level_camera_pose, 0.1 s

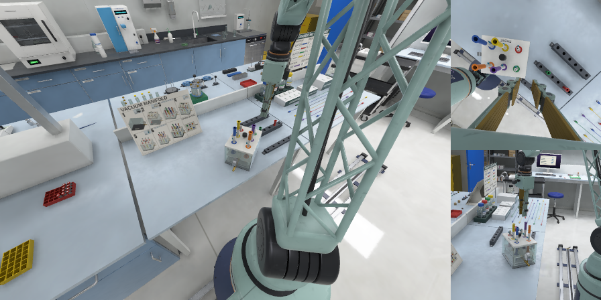R 207 440 676, -1 100 -1, 40 1 92, 35. Base. Head -33 48. Camera 727, 0 74 67, 100 0 0
R552610419499600499540501592035 B500500500 E500500

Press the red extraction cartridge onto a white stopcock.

R560613430500600500540500592035
